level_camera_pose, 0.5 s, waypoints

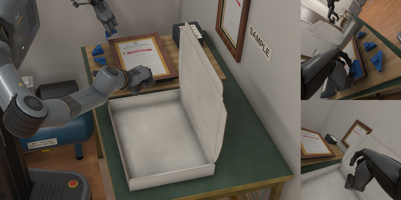R -21 1047 1244, 28 92 26, 67 -38 64, 14, tips 18 25 107, 26 67 109, 6 44 74, -13 41 67. L -177 1140 1743, 34 94 6, -42 9 90, 6, tips 17 -30 107, 25 -61 109, 6 -45 64, -13 -42 57. Camera 2077, 0 67 75, 100 0 0
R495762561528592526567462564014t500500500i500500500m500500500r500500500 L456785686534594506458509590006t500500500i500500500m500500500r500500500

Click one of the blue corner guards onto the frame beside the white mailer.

R495762561528592526567462564015i500499500m500500501 L456790685535593508454510588000t503489496i499512494r500499499
